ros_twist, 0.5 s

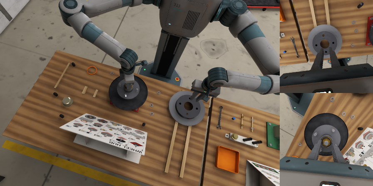R 529 -199 180, 1 0 -100, 91 42 1, 39. L 505 199 202, 0 0 -100, 0 -100 0, 22. Base. Camera 932 -59 1044, -39 -6 -92, -29 95 6

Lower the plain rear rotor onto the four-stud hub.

right_twist: {linear: {x: -0.036, y: 0.168, z: -0.025}, angular: {x: -0.12, y: -0.10, z: 0.85}}
right_gripper: {position: 0.079}
left_twist: {linear: {x: 0.012, y: 0.122, z: -0.102}, angular: {x: -0.09, y: 0.31, z: 0.99}}
left_gripper: {position: 0.081}
cmd_vel: {linear: {x: 0.000, y: 0.000}, angular: {z: 0.000}}
